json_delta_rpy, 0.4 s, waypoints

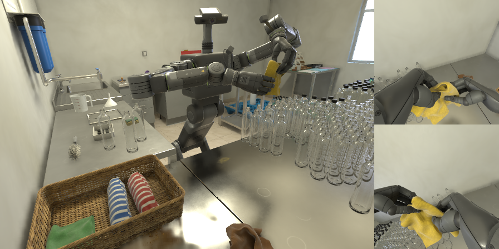R 467 -74 444, 19 94 -27, 98 -19 0, 0, tips 16 44 122, 22 56 126, 4 55 124, -13 51 122, -27 53 109. L 470 -46 493, -2 -46 -89, -100 5 0, 0, tips 15 -47 121, 19 -60 126, 4 -57 124, -13 -53 122, -28 -55 109. Base. Camera 946 -805 604, -77 51 -38, 57 82 -4

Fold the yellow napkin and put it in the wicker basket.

{"right": {"position": {"x": -0.6, "y": 0.5, "z": 0.0}, "thumb": {"thumb_x": 3.2, "thumb_y": 24.0, "thumb_z": -12.1}, "index": {"index_x": -2.9, "index_y": -18.0, "index_z": -8.0}, "middle": {"middle_x": 1.0, "middle_y": -7.0, "middle_z": -3.0}, "ring": {"ring_x": 0.0, "ring_y": 0.1, "ring_z": 0.0}, "little": {"little_x": -0.1, "little_y": -0.1, "little_z": 0.0}}, "left": {"position": {"x": 0.6, "y": 4.4, "z": 10.0}, "grip": 0.20, "thumb": {"thumb_x": -0.4, "thumb_y": 20.4, "thumb_z": 3.3}, "index": {"index_x": 2.5, "index_y": -6.7, "index_z": -1.0}, "middle": {"middle_x": 0.6, "middle_y": -10.5, "middle_z": 1.1}, "ring": {"ring_x": 0.0, "ring_y": -13.1, "ring_z": 0.0}, "little": {"little_x": -1.0, "little_y": -13.6, "little_z": 0.0}}, "base": {"forward": -0.3, "left": 0.1, "turn_left": 0.0}}
